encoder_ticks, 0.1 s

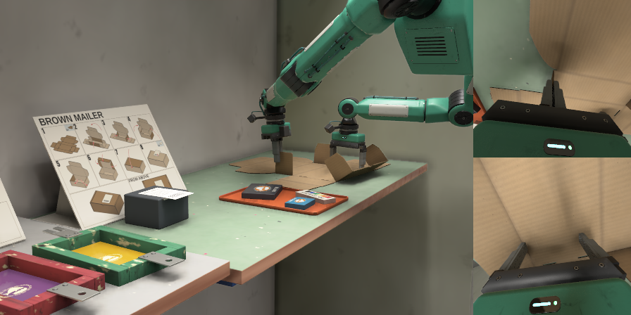R joints 31 21 -43 80 34 -91 -63, 600 -193 17, 1 0 -100, 99 12 1, 108. L joints 57 -3 -58 33 49 -81 43, 721 22 54, -9 -2 -100, 22 -97 0, 2. Torso joints 796. Base. Camera -833 1399 418, 78 -60 -17, -61 -79 0
2396,2290,1559,2960,2438,1018,1334,108,2701,2014,1388,2424,2611,1121,2538,2,796,0,0,2048

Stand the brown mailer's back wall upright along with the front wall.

2395,2292,1558,2961,2438,1020,1332,108,2702,2002,1382,2418,2607,1126,2534,0,795,0,0,2049
